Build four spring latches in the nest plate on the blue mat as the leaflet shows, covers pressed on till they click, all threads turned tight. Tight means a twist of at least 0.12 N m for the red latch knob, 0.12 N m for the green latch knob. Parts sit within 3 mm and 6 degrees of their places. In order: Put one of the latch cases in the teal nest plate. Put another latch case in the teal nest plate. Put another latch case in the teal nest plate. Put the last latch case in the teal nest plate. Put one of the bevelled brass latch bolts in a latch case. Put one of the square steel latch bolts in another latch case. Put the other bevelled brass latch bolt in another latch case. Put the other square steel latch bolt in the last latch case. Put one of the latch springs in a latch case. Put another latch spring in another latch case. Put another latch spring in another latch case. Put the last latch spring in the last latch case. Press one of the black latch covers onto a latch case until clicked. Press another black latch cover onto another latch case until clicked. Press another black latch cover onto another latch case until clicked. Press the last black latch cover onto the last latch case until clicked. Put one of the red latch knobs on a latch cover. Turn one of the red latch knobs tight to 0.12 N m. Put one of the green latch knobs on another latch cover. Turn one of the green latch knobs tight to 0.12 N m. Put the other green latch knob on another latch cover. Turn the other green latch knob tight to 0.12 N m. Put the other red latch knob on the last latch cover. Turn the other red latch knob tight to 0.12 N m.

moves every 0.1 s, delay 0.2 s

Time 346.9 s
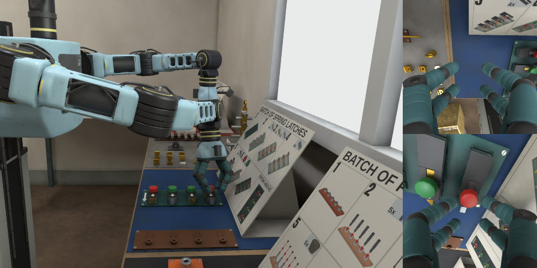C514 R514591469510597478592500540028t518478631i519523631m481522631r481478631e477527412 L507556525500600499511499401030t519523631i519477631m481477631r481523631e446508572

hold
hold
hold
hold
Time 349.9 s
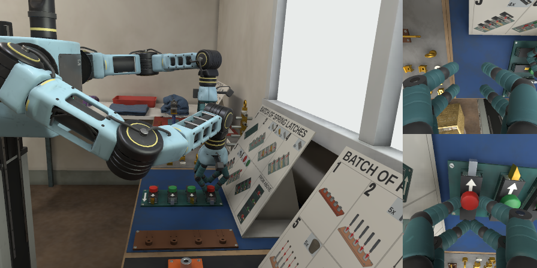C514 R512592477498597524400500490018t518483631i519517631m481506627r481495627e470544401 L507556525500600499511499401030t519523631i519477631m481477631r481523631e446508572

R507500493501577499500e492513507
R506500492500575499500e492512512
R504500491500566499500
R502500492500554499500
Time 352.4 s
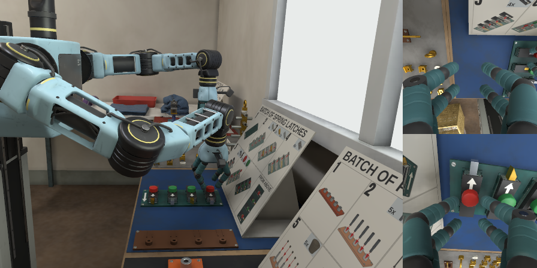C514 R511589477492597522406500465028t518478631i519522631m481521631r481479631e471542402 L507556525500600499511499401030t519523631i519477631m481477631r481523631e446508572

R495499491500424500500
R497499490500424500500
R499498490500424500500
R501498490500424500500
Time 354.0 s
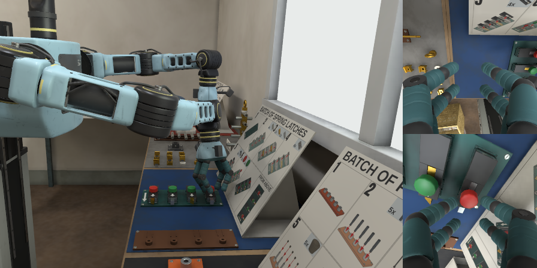C514 R514591469513597479584500554028t518478631i519522631m481522631r481478631e477527411 L507556525500600499511499401030t519523631i519477631m481477631r481523631e446508572

hold
hold
hold
Rt500510500i500495500m500495500r500510500
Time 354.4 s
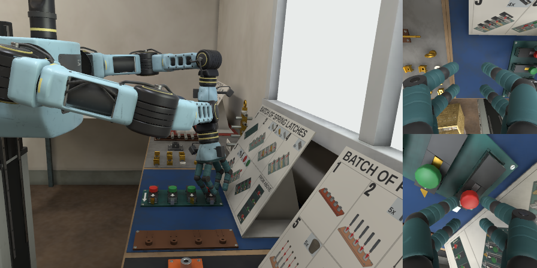C514 R515592470517597482574500567028t518478631i519522631m481522631r481478631e477526409 L507556525500600499511499401030t519523631i519477631m481477631r481523631e446508572

hold
R499500499500501500500t500504500i500495500m500495500r500505500
R499500499500504500500t500497500i500499500m500495500r500504500
R498500498500514500500m500495500
R496500497500528500500t500502500i500497499m500499500r500501500
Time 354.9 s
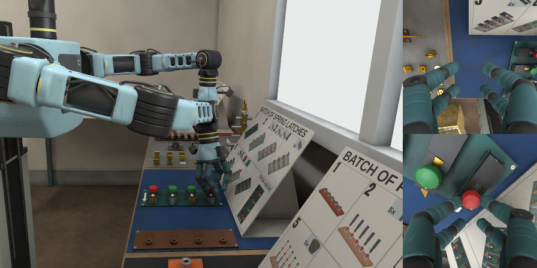C514 R515592470517597482574500567020t518484631i519520632m481518631r481486631e477526409 L507556525500600499511499401030t519523631i519477631m481477631r481523631e446508572

R494500496501544500500t500514495i500481492m500485493r500516492
R492499496500558500500t500524489i500466482m500471483r500530482
R491499498500566500500t500529484i500458473m500464474r500537473
R490499500500570500500m500471479r500529479e495511515
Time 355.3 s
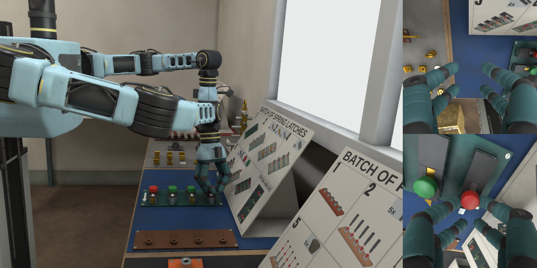C514 R514592469509597478592500538018t518483631i519518631m481509629r481493629e477527411 L507556525500600499511499401030t519523631i519477631m481477631r481523631e446508572

R490499501500571499500i500459473r500528479e495512511
R491500502500571499500
R492500503500571500500
R493500504500571500500
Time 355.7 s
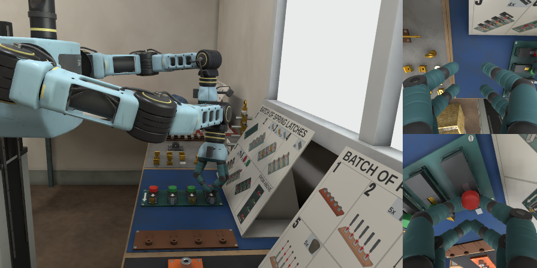C514 R510592469491597478592500462016t518485630i519518631m481506627r481497627e476530416 L507556525500600499511499401030t519523631i519477631m481477631r481523631e446508572

R495499506500572500500
R496500507500572500500
R498500507500572500500
R500500507500572500500
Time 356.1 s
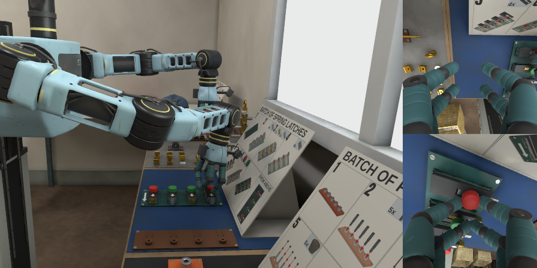C514 R508592472478597491537500407016t518485630i519518631m481506627r481497627e475533415 L507556525500600499511499401030t519523631i519477631m481477631r481523631e446508572

R502500506500572500500e495517480
R503500505500571500500e493518479
R505500504501572500500
R506500503501572500500
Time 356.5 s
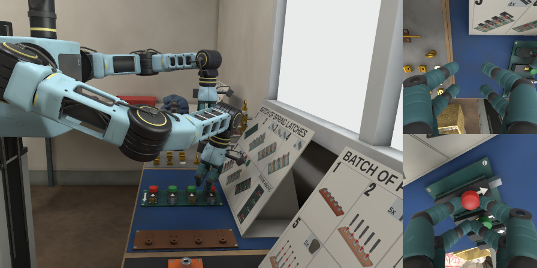C514 R508592475478597510458500409016t518485630i519517631m481506627r481497627e474538409 L507556525500600499511499401030t519523631i519477631m481477631r481523631e446508572

R507500502501572500500
R508500500501572500500
R508500499501572500500
R508500497501570500500e491515495
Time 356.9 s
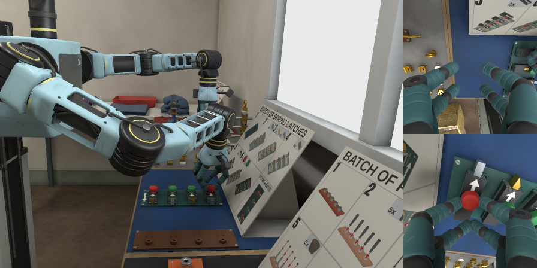C514 R511592477493597523405500468016t518485630i519517631m481506627r481497627e471543402 L507556525500600499511499401030t519523631i519477631m481477631r481523631e446508572

R506500496500563500500
R505500495500554500500
R503500495500545500500
R502500495500537499500
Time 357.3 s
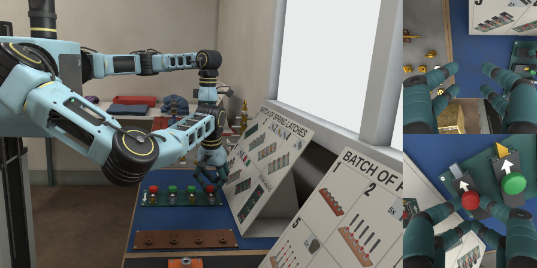C514 R514592477510597522409500542016t518485630i519518631m481506627r481497627e468548400 L507556525500600499511499401030t519523631i519477631m481477631r481523631e446508572

R502500495500531499500
R501500495500527500500
R501500496500523500500
R500499496500521500500
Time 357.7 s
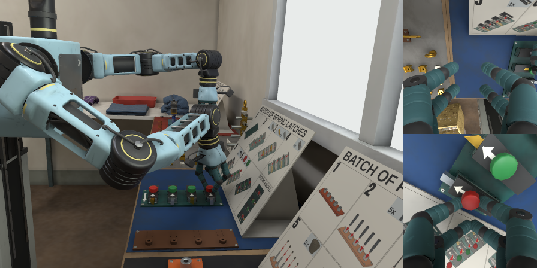C514 R515592476519597516435500576016t517485630i519518631m481506627r481497627e467550401 L507556525500600499511499401030t519523631i519477631m481477631r481523631e446508572

R500499496500519499500
R500499496499518499500
R499499497499514499500t502527486i499459473
R499500497499511500500i499459473
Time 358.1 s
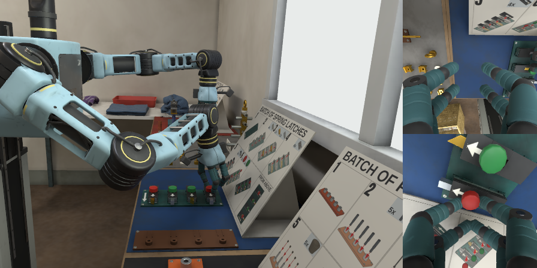C514 R516592475521597512452499588016t517485630i519518631m481506627r481497627e466551403 L507556525500600499511499401030t519523631i519477631m481477631r481523631e446508572

R499500498500508500500i499459473
R499499499500498500500i498459473
Ri498459473
Ri498459473
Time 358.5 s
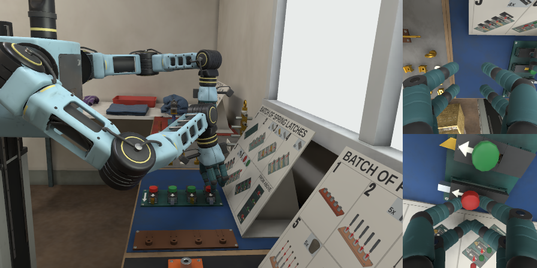C514 R516592475523597509465500594016t517485630i519517631m481506627r481497627e466551404 L507556525500600499511499401030t519523631i519477631m481477631r481523631e446508572

Ri498459473
Ri498459473
Rt501516493i499475488m500483490r500517490
Rt500502499i500497499m500498499r500502499
Rt500498500i500502500m500502500r500498500
Rt500496500i500504500m500504500r500496500
Rt501490500i500508500m500511501r500486501
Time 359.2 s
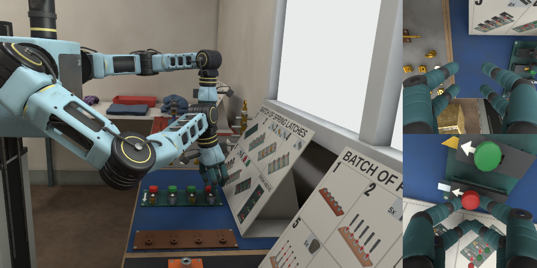C514 R516592475522597510461500592018t517484630i519518631m481507628r481496627e466551403 L507556525500600499511499401030t519523631i519477631m481477631r481523631e446508572

Rt501488500i500510499m500515502r500483502
Rt501493501i500507500m500514503r500483503
Ri500502500m500510502r500488502
Rm500506502r500493502
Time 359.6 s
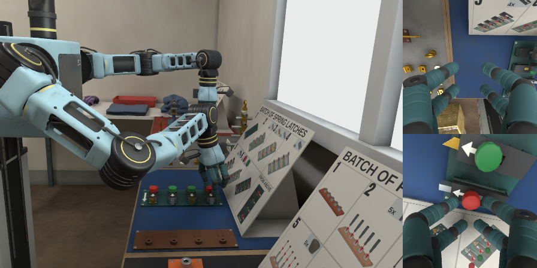C514 R516592474523597510461500592034t518476630i519525631m481516629r481486628e466551403 L507556525500600499511499401030t519523631i519477631m481477631r481523631e446508572

Rm500504501r500496501
hold
hold
hold
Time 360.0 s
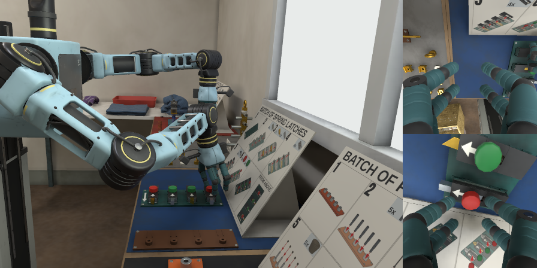C514 R516592474523597510461500592038t518473631i519528631m481526631r481474631e466551403 L507556525500600499511499401030t519523631i519477631m481477631r481523631e446508572

hold
R499497499
R499492499
R498485499
R496476498
R491469496
R482464494499499501500e509485491
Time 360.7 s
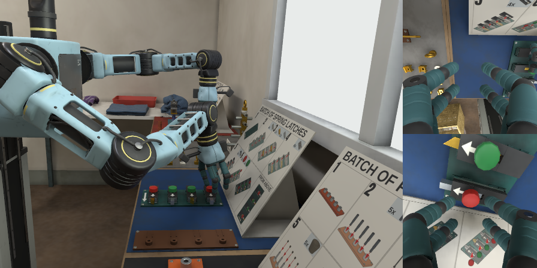C514 R516590474523597510461500592038t518473631i519528631m481527631r481474631e466551403 L507556525500600499511499401030t519523631i519477631m481477631r481523631e446508572

R471462491499499503500e511481486
R461462488498499505500e512477483
R454463486497498507500r500499500e512474482
R449465484496498509500e513469482
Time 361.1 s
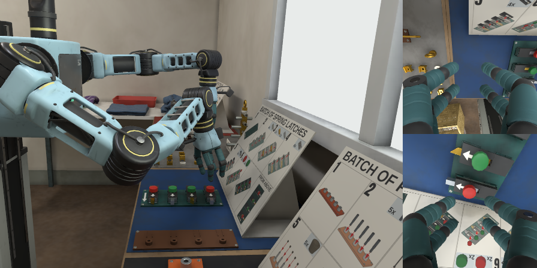C514 R511579473522597510461500592038t518473631i519528631m481527631r481474631e469547401 L507556525500600499511499401030t519523631i519477631m481477631r481523631e446508572

R448469483495498510500e513465483
R450474483495498510500e511466484
R454479484495498510500e509468488
R460483487495498510500e507473491
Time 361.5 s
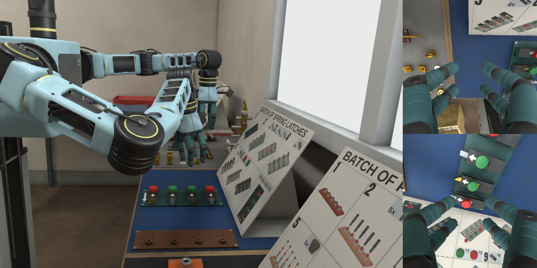C514 R496568469515599507459500591038t518473631i519528631m481527631r481473631e472538394 L507556525500600499511499401030t519523631i519477631m481477631r481523631e446508572

R467487489495498509500e506476495
R476490492496499508500e504482497
R483493494e503486498
hold
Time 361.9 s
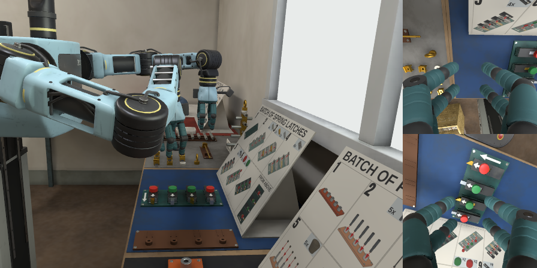C514 R482562465505600502457500590038t518473631i519528631m481527631r481473631e475529390 L507556525500600499511499401030t519523631i519477631m481477631r481523631e446508572

hold
hold
hold
hold
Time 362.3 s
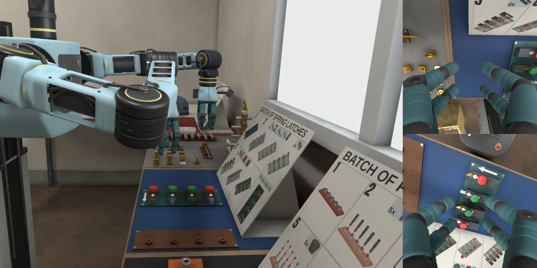C514 R478560463501600500457500590038t518473631i519528631m481527631r481473631e476525390 L507556525500600499511499401030t519523631i519477631m481477631r481523631e446508572

hold
R499500500
R498500500
hold
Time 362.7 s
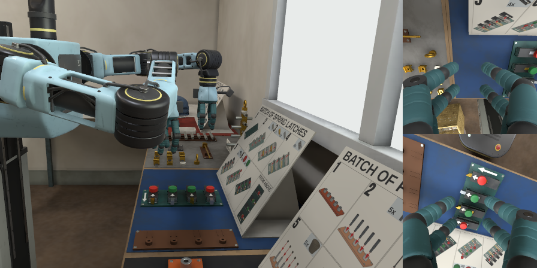C514 R478560463501600500457500590038t518473631i519528631m481527631r481473631e476525390 L507556525500600499511499401030t519523631i519477631m481477631r481523631e446508572

hold
R499499500
hold
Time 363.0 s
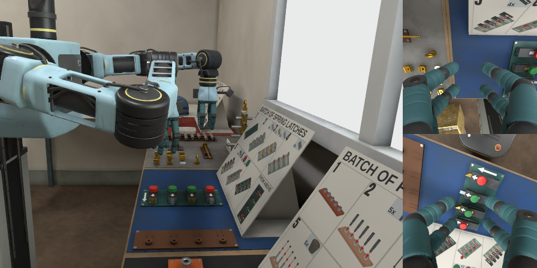C514 R478560464501600500456500590038t518473631i519528631m481527631r481473631e476525390 L507556525500600499511499401030t519523631i519477631m481477631r481523631e446508572

hold
hold
hold
hold
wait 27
done
